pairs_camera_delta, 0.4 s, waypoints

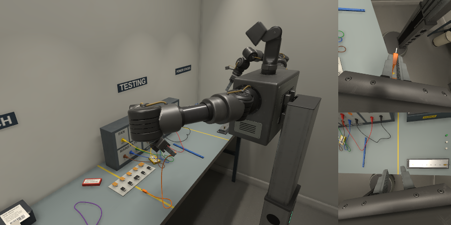R 443 -180 1490, -39 81 44, 39 -29 87, 30. L 15 198 957, 63 63 46, 42 22 -88, 11. Base. Camera 807, -2 -93 -37

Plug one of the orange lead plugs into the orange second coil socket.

R: position x=+0 y=+0 z=+0 | L: position x=+20 y=-109 z=+2 rotation rx=+1.7 ry=-1.4 rz=+1.4 grip=-11 | base forward=+0 left=+0 turn_left=+0.0
